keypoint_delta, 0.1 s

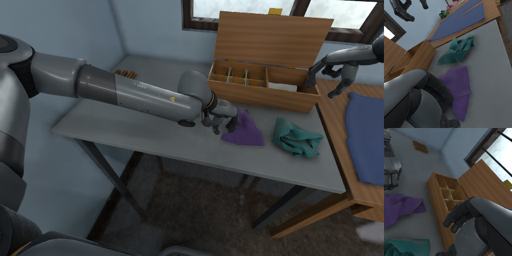R 382 298 419, 0 100 1, -53 -1 85, 45, tips 16 16 123, 26 78 124, 6 78 125, -13 40 67. L 110 450 389, 4 100 2, -93 4 -36, 30, tips 17 -23 123, 26 -70 125, 6 -70 124, -13 -41 66. Base. Head 12 49. Camera 508, 0 75 66, 100 0 0

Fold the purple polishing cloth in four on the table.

R501500498502501496496501503t500500500i500500500m500499500r500501500 L506502499496501498504500502t500500500i500499500m500500500r500500500 E500499
